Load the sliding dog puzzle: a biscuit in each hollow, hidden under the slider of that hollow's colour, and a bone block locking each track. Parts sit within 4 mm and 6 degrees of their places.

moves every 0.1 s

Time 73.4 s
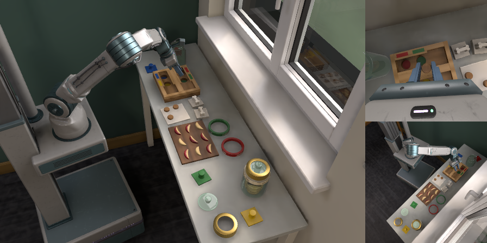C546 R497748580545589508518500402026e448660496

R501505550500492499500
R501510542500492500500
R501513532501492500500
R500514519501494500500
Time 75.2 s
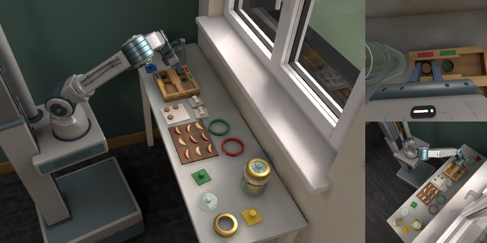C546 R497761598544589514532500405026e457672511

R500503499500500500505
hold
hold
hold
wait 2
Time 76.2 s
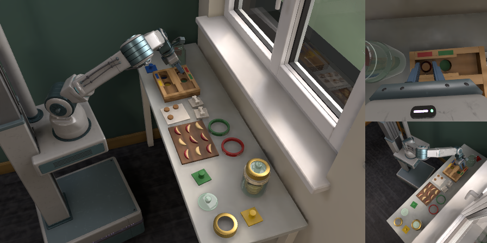C546 R496757597544589515532500405031e456671509

R492476480500497500500
R491481466500496500507
R491488455500496500500e483482456
R491493449500496500500e481484452
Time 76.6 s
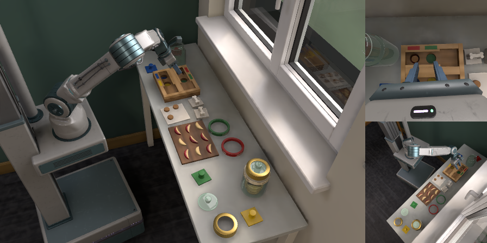C546 R493750585544588517537500407038e450662497

R491498446500496500500e478486451
R491500445500496500500e475487453
R490500446500496500500e473490453
R491500446500496501500
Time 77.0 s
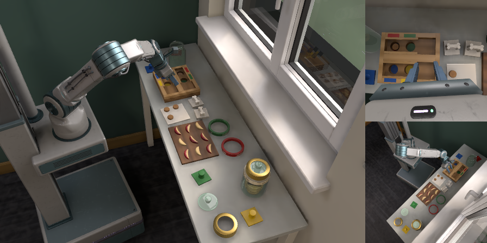C546 R489749563543588520542500409038e440657477

R491501447500496501500
R492502449500497500500
R494504454500497500500e474502463
R496507462500497500500e481506468
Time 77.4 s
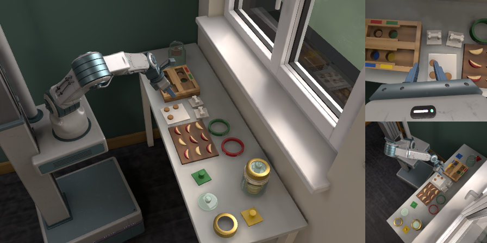C546 R486750542542588522546500411038e428655460

R500510475500497500500e491509478
R502510487499497500500
R503508495
R502505498
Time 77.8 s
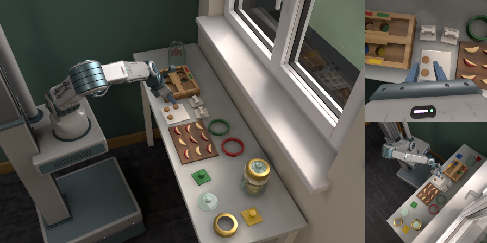C546 R486754535541588523550500413038e426658454

hold
R500500501
hold
hold
R501503501
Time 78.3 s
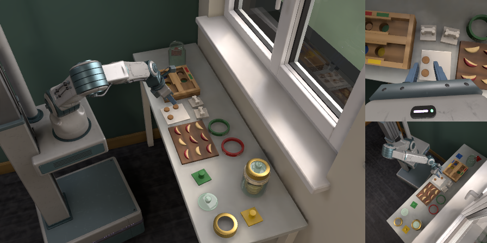C546 R486754535541588523550500413038e426659454

R503507503
R506513505
R508516506
R508518506
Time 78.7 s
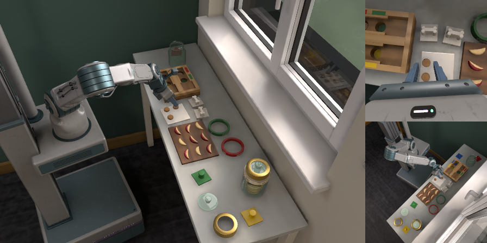C546 R489759537541588523550500413038e431661456

R508518505
R507515504e515513501
R505511503
R503506502
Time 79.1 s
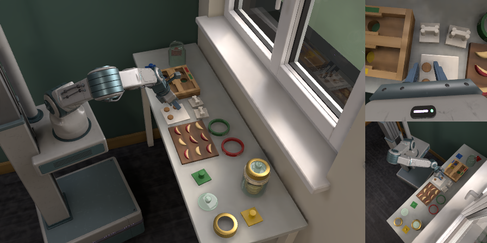C546 R491765539541588523550500413038e437666457

hold
hold
R500500500500500500485
hold
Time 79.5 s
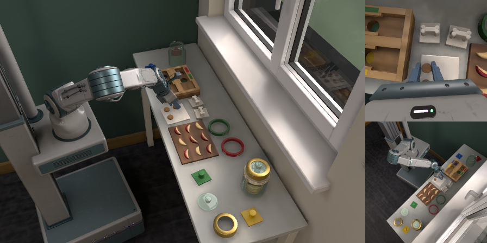C546 R491765539541588523550500413026e438666458

hold
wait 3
R500496500
R500491500
R500481502
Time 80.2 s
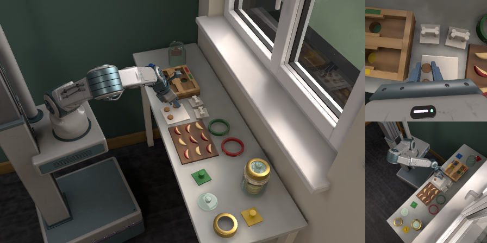C546 R491763539541588523550500413026e437665458

R501474506500501500500
R504470517500502500500e496488511
R506472528500502500500
R509480540500502500500
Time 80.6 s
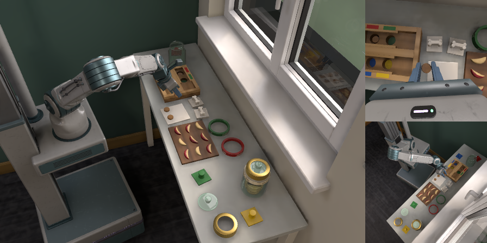C546 R493753545541588522548500412026e435660462

R510488547500502500500
R511495551500502500500
R511499551500502500500e528510541
R511502550500502500500
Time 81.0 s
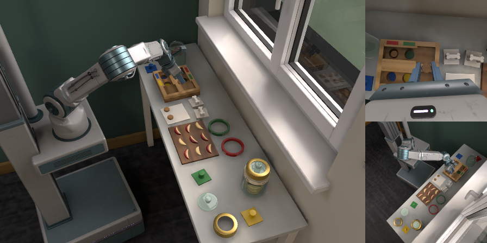C546 R498750568542589521545500411026e445661478

R510504547500502500500
R508506540
R506509531500501500500
R505511518500502500500
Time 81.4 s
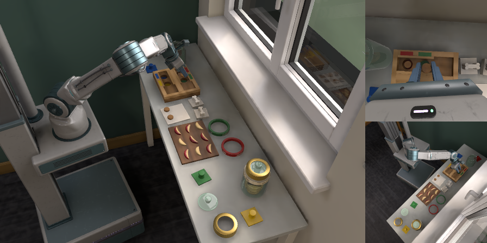C546 R501753583542589519543500410026e453666492

R502510509
R500506503
R500503501
R500501500
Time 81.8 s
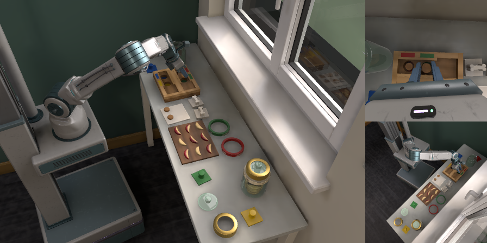C546 R501755584542589519542499409026e454668496

hold
hold
R500503500
R501506500
R501510500e505507500
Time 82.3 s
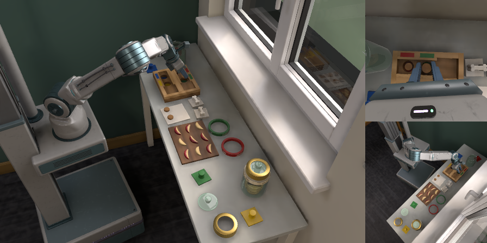C546 R501756584542589519542499409026e455669496

R500512500e505508500
R500513500
R500510500
R500506499
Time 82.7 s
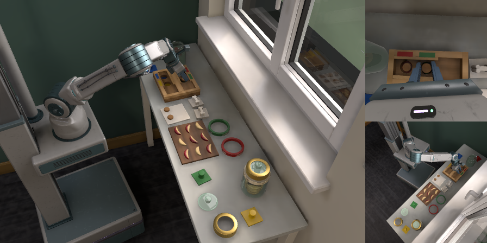C546 R502761584542589519542500409026e457671496

R500503499500500500505
hold
hold
hold
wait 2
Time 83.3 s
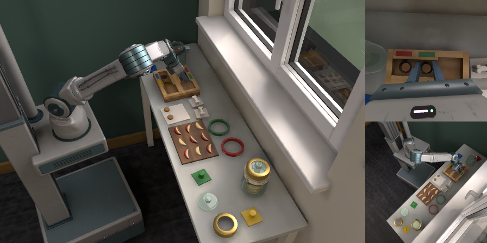C546 R502762584542589519542500409031e457672496

R499496500
R499491499
R497482497500499500500
R495476493500497500500
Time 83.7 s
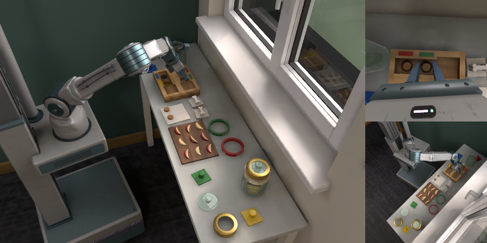C546 R501758583542589519543500410031e455670495

R491475483500495500500
R489478470500494500507e482485466
R486485459500494501500e480488457
R485492453500494501500
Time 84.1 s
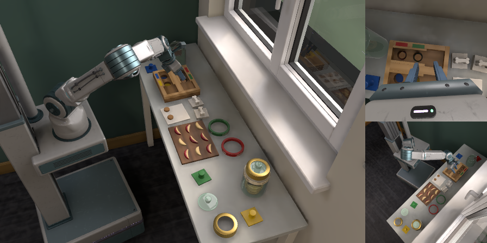C546 R497749573540589523550500413038e448663483

R485498450499494501500
R486499450499494501500
R486500450500494501500e472499453
R485501449500494501500e470503452
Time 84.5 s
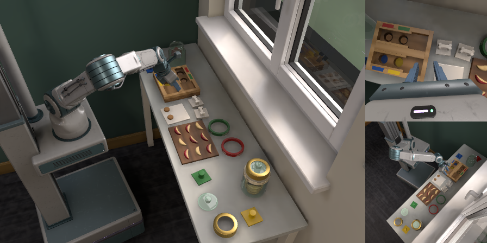C546 R491749552537589525557500418038e437660464

R485501449500494501500e468507452
R485501450499494501500e466509454
R486501451499494500500e465512456
R487502453500495501500
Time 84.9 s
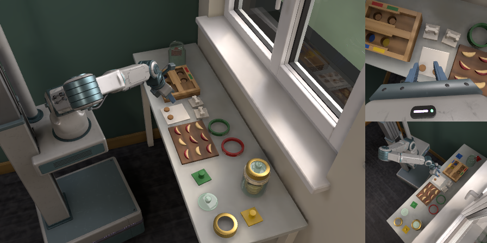C546 R484749532535589528564499423038e423664445

R489505459500495501500
R492508467500495501500
R496510480499495500500
R500510490499496500500
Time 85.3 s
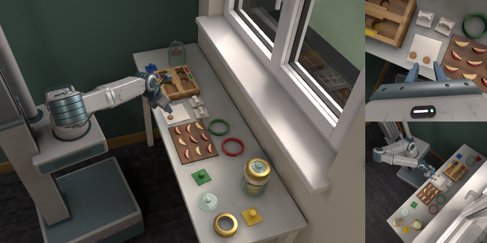C546 R481752518532590530570500428038e413670433

R501508497
R501505500500499501500
hold
hold
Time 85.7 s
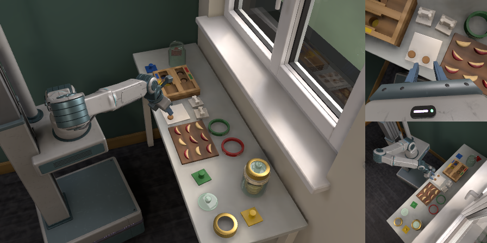C546 R481754517531590531571500429038e414672432

hold
R501503501
R503507503
R505513506
R506517507
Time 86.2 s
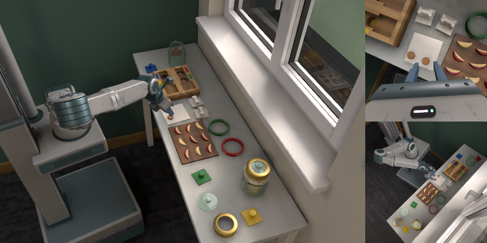C546 R482757519531590531571500429038e417672434

R506519508
R506518507e517508504
R505515506
R504511504
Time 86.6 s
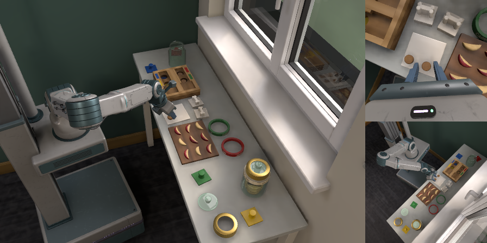C546 R484763521531590531571500429038e424675436

R502506502
R501503501
hold
hold
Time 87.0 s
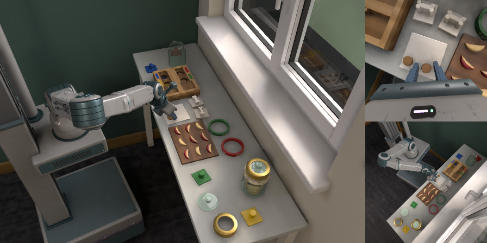C546 R485766522531590531571500429038e425676436

hold
R500499500500500500485
hold
R500500500
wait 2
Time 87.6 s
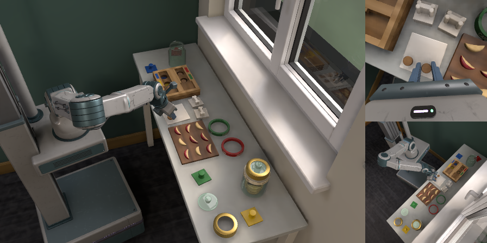C546 R485766522531590531571500429026e425676436

hold
R500495500
R500489500500501500500
R500480502500503500500
R500472506500505499500
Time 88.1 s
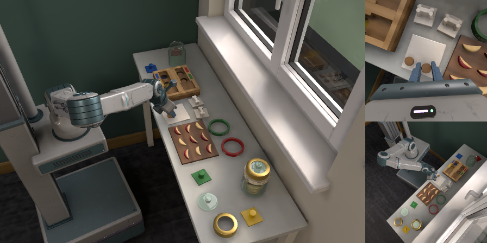C546 R485763522531590530570500429026e424673437

R498467517500507499500e495478515
R496467529500509500500
R495476542500509500500
R494486549500509500500
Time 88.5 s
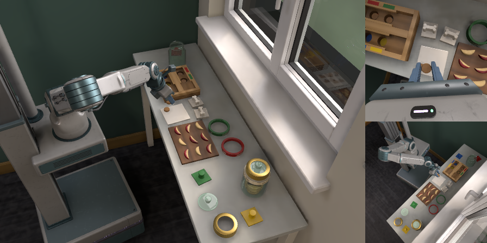C546 R484750530535590527562500422026e424663447

R493495553500508500500
R493499554500508500500e525484552
R492500555500508500500e525489553
R492500555500508500500e523492553
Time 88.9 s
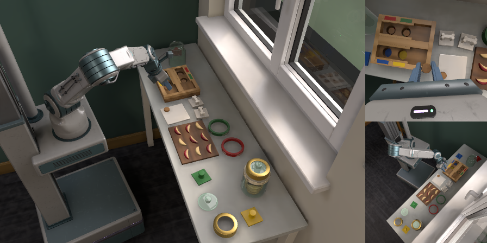C546 R481748555538590522551500414026e434655468

R492499554500508499500e520495554
R493500554500508499500e519499553
R493502553501507500500e519504552
R493505550501507500500e518507549
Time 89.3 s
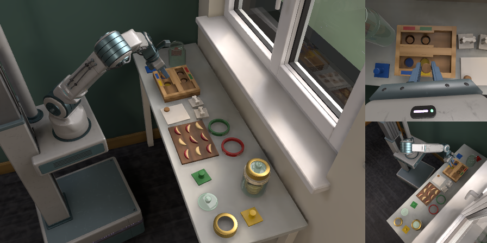C546 R479748574540590518542499409026e442655490

R494510542500507500500
R495513532500507500500
R497514519500505500500
R499512508500504500500
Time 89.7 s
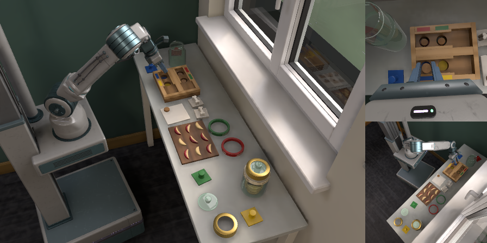C546 R476753591542590514533500406026e447659506

R500508502
R500504501
R500502500
hold
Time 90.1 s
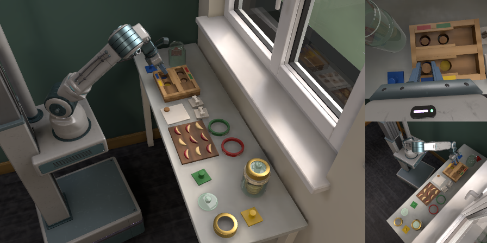C546 R476756592542590513531499405026e448660507

hold
hold
R500502499
R500506499
R500510498
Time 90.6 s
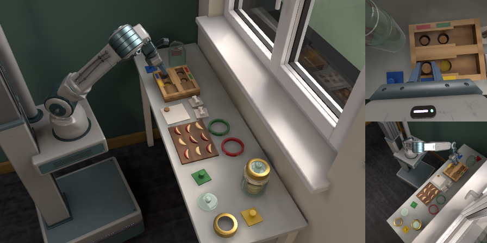C546 R477756591542590513531499405026e448660508

R500512499
R500511499
R500509500
R500505500
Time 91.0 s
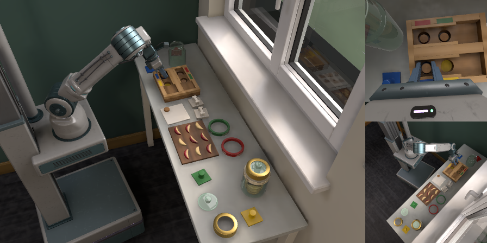C546 R476761591542590513531499405026e450662509

R500503500500501500506
hold
hold
hold
R499495499
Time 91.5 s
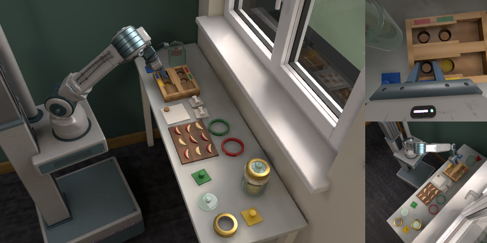C546 R476762591542590513530499405032e450662509

R498490499500499500500e497496494
R497482497500497499500e494492488
R498478493500493500500
R498477481500490500500
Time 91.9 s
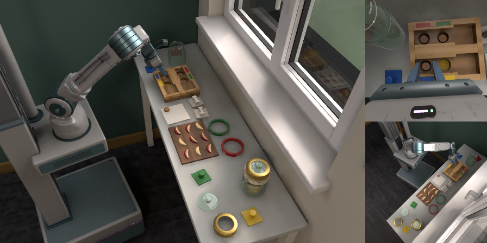C546 R476756590542590515535499406032e448659505

R498481467500487500506
R499487454500487500500
R501493447500487501500e479493441
R502498445500488501500e480500438
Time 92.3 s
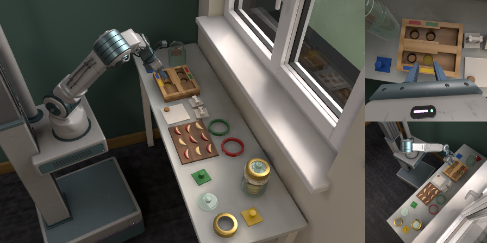C546 R475750573538590522551499414038e439654485

R502500444500487500500e479506438
R502500444500487500500e477511437
R502500444500487501500
R503501445500488501500
